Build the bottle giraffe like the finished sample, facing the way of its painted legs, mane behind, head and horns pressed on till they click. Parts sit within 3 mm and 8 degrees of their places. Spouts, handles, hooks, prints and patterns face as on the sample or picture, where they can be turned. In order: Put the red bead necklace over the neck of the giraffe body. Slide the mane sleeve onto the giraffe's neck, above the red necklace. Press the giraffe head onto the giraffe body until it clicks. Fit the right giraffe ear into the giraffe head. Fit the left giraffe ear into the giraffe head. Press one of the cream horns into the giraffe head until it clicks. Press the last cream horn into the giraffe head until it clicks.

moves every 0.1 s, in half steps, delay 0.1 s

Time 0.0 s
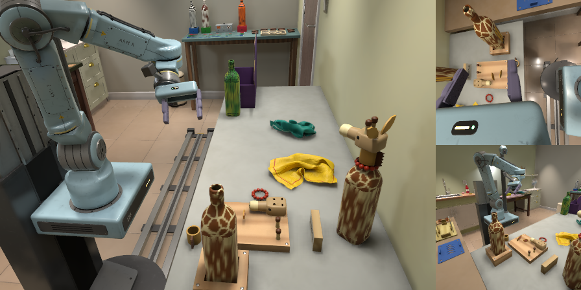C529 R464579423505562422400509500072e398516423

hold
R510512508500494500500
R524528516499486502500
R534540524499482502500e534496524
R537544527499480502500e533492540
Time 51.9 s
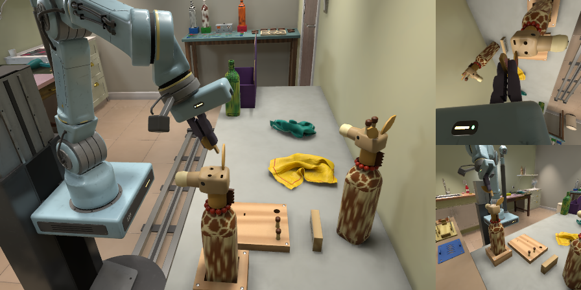C529 R491569372538592491409539512003e415516436

hold
hold
R501512496
R504526493
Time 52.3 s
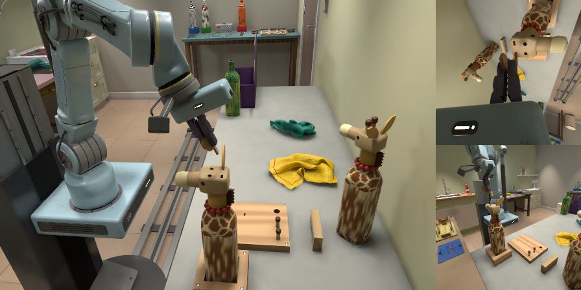C529 R491569372538592491409539512003e415516436

R505538491
R506544489
R502536492
R501524496
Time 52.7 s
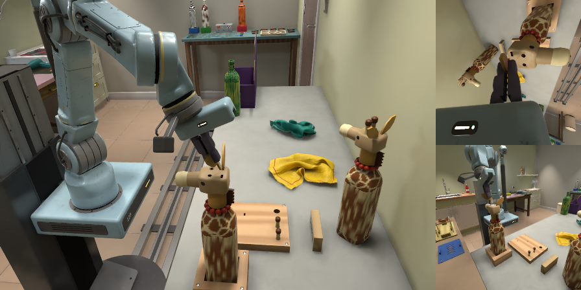C529 R492578370538592491409539512003e417517434

R500514500
R500510500
R498506499
R496502499501498503500
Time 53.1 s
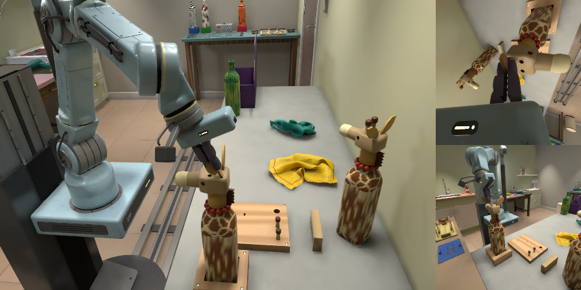C529 R492581370538592491409539512003e418517433

R500500500502498513500
R504500499503500528500
R508500501505502537500
R509500499504500539500
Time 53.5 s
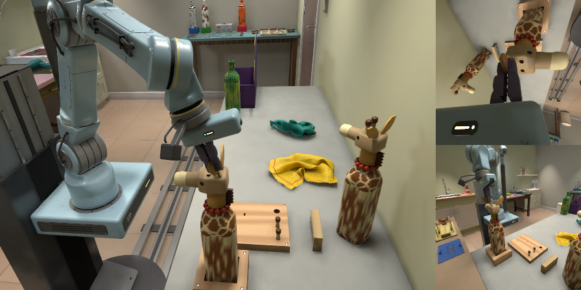C529 R492581370525597493404526513003e421519432

R509502499505500537500
R509504499504500533500
R504504499502500520500
hold
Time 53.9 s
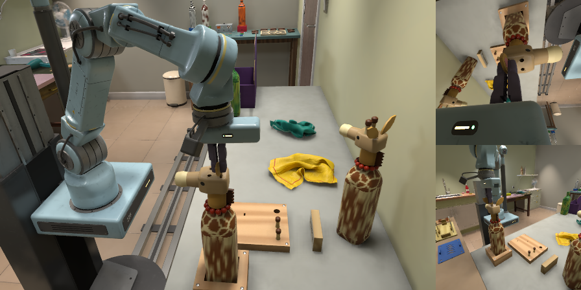C529 R494581369500600496401500513003e433525427

hold
R500500500
hold
R500510500
R502518501
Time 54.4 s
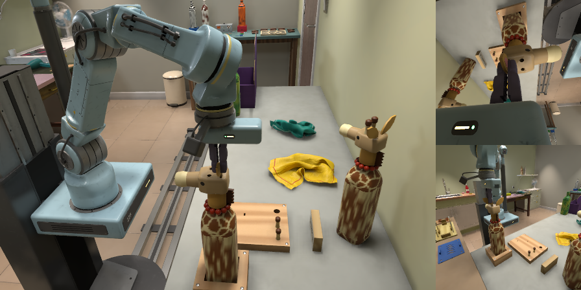C529 R494581369499600496401499513003e435526427

R501522498
R500518500
R500510500
R500510500501500503500
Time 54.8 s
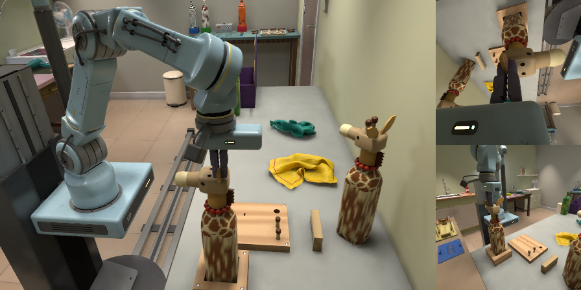C529 R494584369499600496401500513003e435526427

hold
hold
R500504500
R500500500500500500510
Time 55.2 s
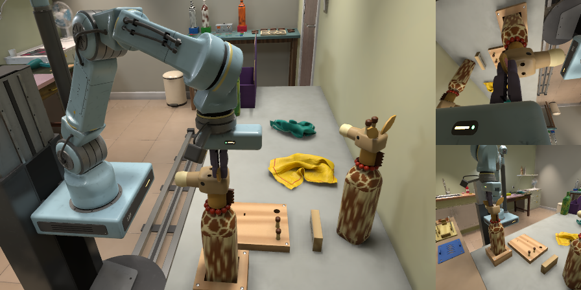C529 R494584369498600497401499513003e435526426

R500500500500500500506
hold
hold
R500498500
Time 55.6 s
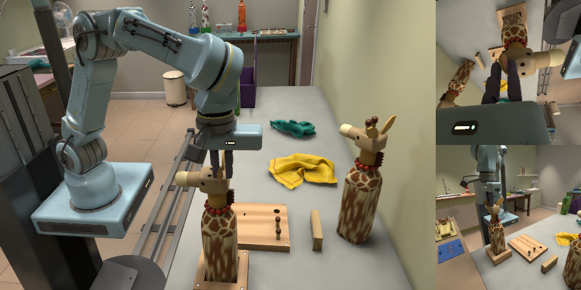C529 R494584369498600497401499513012e435526426

R497496501
R494490500
R496472501496498501500
R501456503487496500500
